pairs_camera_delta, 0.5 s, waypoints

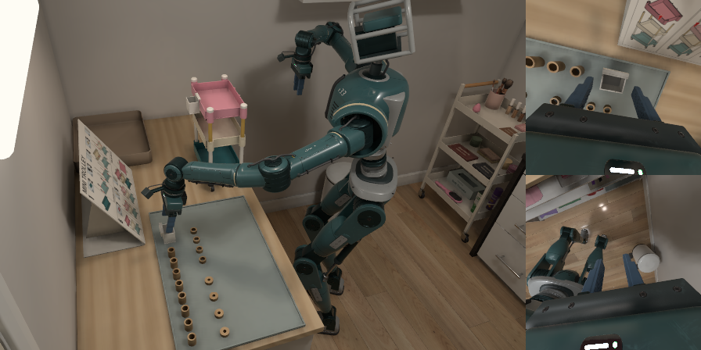R 144 -352 1694, -8 79 61, -25 -61 75, 34. L -311 149 1340, -26 80 54, -33 -60 73, 69. Base. Camera 1049, 7 -79 -61

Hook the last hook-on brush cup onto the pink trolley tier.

L: position x=-4 y=+45 z=+35 rotation rx=+0.3 ry=-0.1 rz=-0.7 grip=-4 | base forward=+0 left=+0 turn_left=+0.0
